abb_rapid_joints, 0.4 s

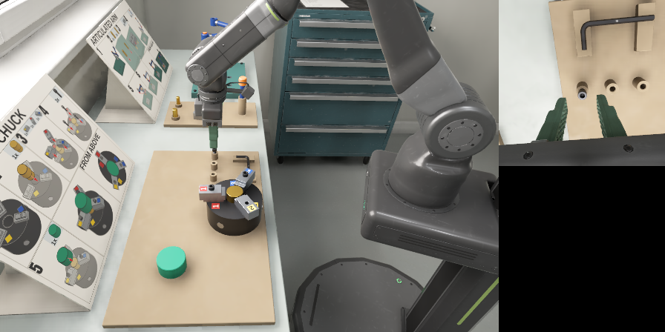R joints -6 48 85 0 46 -14, 580 -8 78, 0 0 -100, -35 94 0, 36. Torso joints 471. Base. Camera 275 678 602, 22 -74 -64, -95 -31 4
MoveAbsJ [-6.4,48.1,85.4,-0.1,46.2,-14.1], vmax, fine, tool0;
g_MoveTo 35.7;
Set_torso [471.1];
Set_base [0.0,0.0,0.0];

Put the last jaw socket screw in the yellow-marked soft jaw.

MoveAbsJ [-6.3,50.6,85.8,-0.1,43.4,-14.0], vmax, fine, tool0;
g_MoveTo 24.7;
Set_base [-0.1,0.1,0.0];
